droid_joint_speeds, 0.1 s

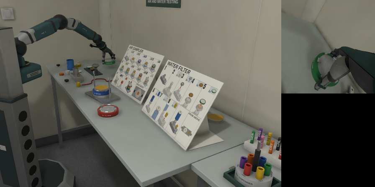R joints 17 63 58 20 0, 797 -206 916, 4 -1 -100, 96 -28 4, 96, tips 15 -6 125, 22 113 119, 4 113 122. Torso joints 662. Base. Camera -1049 -1174 1412, 88 32 -36, 34 -94 0

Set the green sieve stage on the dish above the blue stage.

[0.09, -0.50, 0.37, 0.13, -0.01, 0.07, 0.000, 0.000, 0.000, 0.000, 0.000, 0.000, 0.000, 0.000, 0.000, 0.000, 0.000, 0.000, 0.00]
